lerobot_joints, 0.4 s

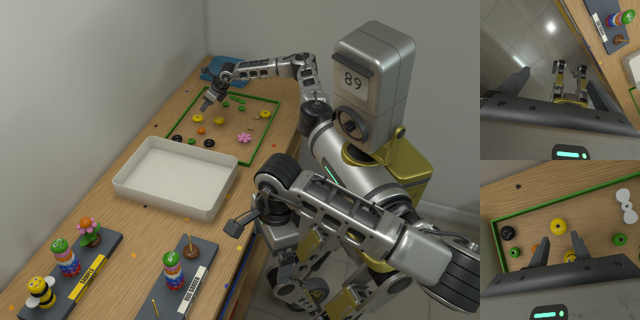R joints 89 113 -105 81 -94 45 13, 249 -741 90, 37 -33 -87, -68 -74 0, 41. L joints 152 40 -119 101 136 -98 52, 358 186 400, 0 0 -100, 0 -100 0, 110. Torso joints 357. Base. Camera 563 589 1069, -24 -69 -69, -95 33 1
{"right_j1.pos": 89.4, "right_j2.pos": 113.4, "right_j3.pos": -105.0, "right_j4.pos": 80.8, "right_j5.pos": -93.6, "right_j6.pos": 45.2, "right_j7.pos": 12.9, "right_grip.pos": 38, "left_j1.pos": 151.8, "left_j2.pos": 40.0, "left_j3.pos": -119.2, "left_j4.pos": 100.9, "left_j5.pos": 136.0, "left_j6.pos": -97.6, "left_j7.pos": 51.7, "left_grip.pos": 100, "t1.pos": 356.8, "forward.pos": 0.0, "left.pos": 0.0, "turn_left.pos": 0.0}

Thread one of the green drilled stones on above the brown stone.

{"right_j1.pos": 93.1, "right_j2.pos": 115.8, "right_j3.pos": -109.5, "right_j4.pos": 67.5, "right_j5.pos": -87.9, "right_j6.pos": 44.0, "right_j7.pos": 6.1, "right_grip.pos": 38, "left_j1.pos": 151.8, "left_j2.pos": 40.0, "left_j3.pos": -119.2, "left_j4.pos": 100.9, "left_j5.pos": 136.0, "left_j6.pos": -97.6, "left_j7.pos": 51.7, "left_grip.pos": 100, "t1.pos": 356.2, "forward.pos": 0.0, "left.pos": -0.1, "turn_left.pos": 0.0}
